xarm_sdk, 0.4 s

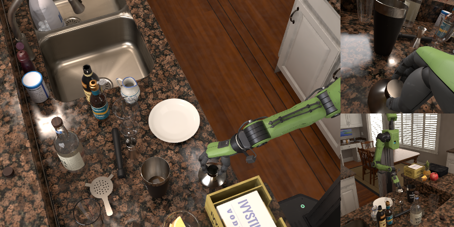R 451 -251 986, 21 23 -95, 81 -59 4, 33, tips 15 23 124, 24 70 125, 6 71 125, -10 41 58. Camera 788 259 2318, -18 -50 -85, -93 36 -1
arm.set_servo_cartesian([451.1, -251.1, 986.0, 177.8, -18.1, 54.8])
arm.set_gripper_position(291)
arm.move_thumb(15.4, 22.5, 124.0)
arm.move_index(23.8, 69.7, 125.2)
arm.move_middle(5.5, 71.0, 125.2)
arm.move_ring(-10.0, 41.3, 58.3)

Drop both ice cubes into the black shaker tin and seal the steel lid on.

arm.set_servo_cartesian([479.3, -255.5, 1082.0, 168.6, -22.8, 57.8])
arm.set_gripper_position(159)
arm.move_thumb(18.3, 55.5, 112.6)
arm.move_index(21.7, 53.5, 120.7)
arm.move_middle(5.3, 53.9, 119.3)
arm.move_ring(-10.0, 42.6, 55.8)
